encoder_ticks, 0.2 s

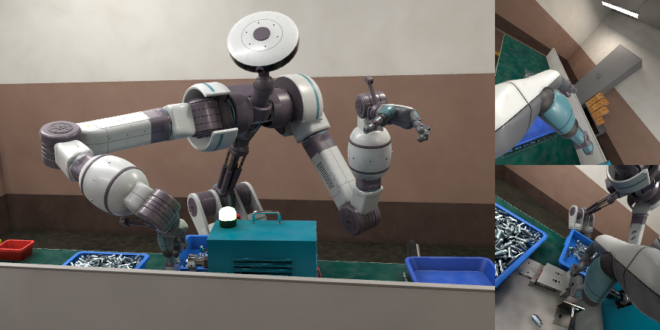R joints 137 94 -123 112 -57 96 63, 381 -492 87, -10 10 -99, -68 72 15, 3, tips 24 42 133, 27 75 135, 8 56 78. L joints 62 6 -6 139 21 -90 88, 680 61 427, 49 -84 -24, -86 -51 4, 119, tips 21 13 152, 30 -130 154, 6 -130 154. Torso joints 390. Camera 1687 -1104 720, -81 54 -25, 56 83 -4
3607,3115,649,3321,1402,3139,2760,3,24,42,133,27,75,135,8,56,78,2754,2116,1978,3631,2284,1023,3048,119,21,13,152,30,-130,154,6,-130,154,390

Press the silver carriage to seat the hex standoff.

3606,3114,647,3320,1403,3138,2758,4,24,40,134,27,75,135,8,56,78,2754,2116,1978,3631,2284,1023,3048,119,21,13,152,30,-130,154,6,-130,154,390
